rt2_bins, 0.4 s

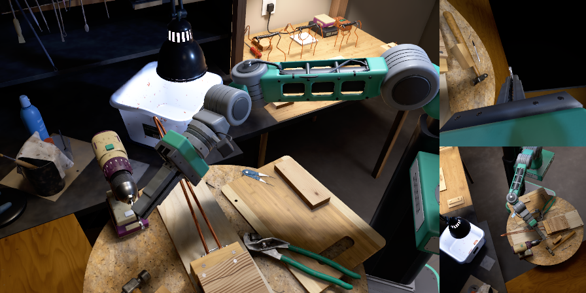R 444 -677 194, 85 -35 -40, 30 -30 91, 5. Camera 798 -423 726, -71 -22 -67, -31 95 1

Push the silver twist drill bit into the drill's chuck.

0 127 128 128 129 128 128 194
